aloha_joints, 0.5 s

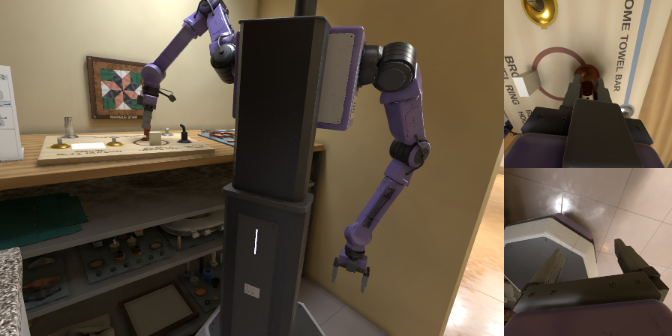R joints 39 23 40 64 -147 -26 118, 200 -242 422, 0 0 -100, 0 -100 0, 94. L joints 148 26 -84 122 54 -34 25, 62 622 932, -13 12 -98, 67 75 0, 29. Torso joints 759. Base. Camera -740 -228 1082, 88 39 -27, 43 -90 7
[2.583, 0.458, -1.459, 2.137, 0.945, -0.600, 0.434, 0.31, 0.683, 0.402, 0.691, 1.114, -2.569, -0.452, 2.061, 1.00, 0.759, 0.000, 0.000, 0.000]

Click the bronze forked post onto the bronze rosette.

[2.576, 0.499, -1.432, 2.129, 0.967, -0.557, 0.400, 0.21, 0.682, 0.401, 0.690, 1.113, -2.568, -0.452, 2.061, 1.00, 0.759, 0.000, 0.000, 0.000]
